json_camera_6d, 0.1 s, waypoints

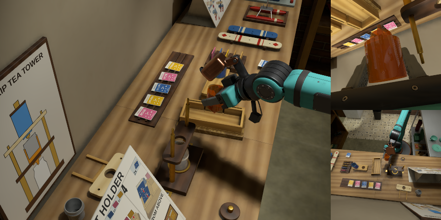R 140 -39 1073, -57 14 81, -66 52 -55, 55. Base. Camera 918, 0 -74 -67
{"arm": {"position": [0.140, -0.039, 1.073], "rotation": [0.497, 0.844, 0.203, -0.655, 0.518, -0.550], "gripper": 0.055}, "base": [0.000, 0.000, 0.000]}

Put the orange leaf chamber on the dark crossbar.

{"arm": {"position": [0.120, 0.014, 1.021], "rotation": [0.520, 0.825, 0.221, -0.609, 0.540, -0.581], "gripper": 0.045}, "base": [0.000, 0.000, -0.001]}
